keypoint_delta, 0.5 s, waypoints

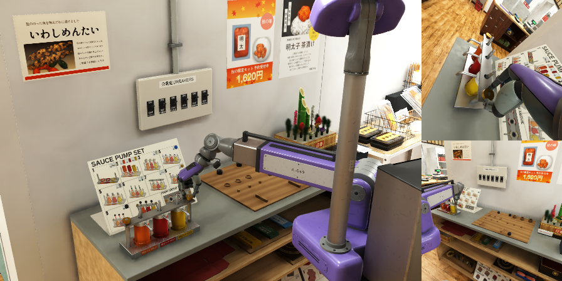R -90 783 1442, 1 100 -1, -97 0 -25, 6, tips 14 28 121, 17 65 123, 6 34 82, -8 30 75, -17 31 65. Base. Camera 925, 0 36 93, 100 0 0

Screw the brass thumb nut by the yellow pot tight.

R502500498491500485509501521t505523492i502478493m500498492r500498493l500499495 B500500500
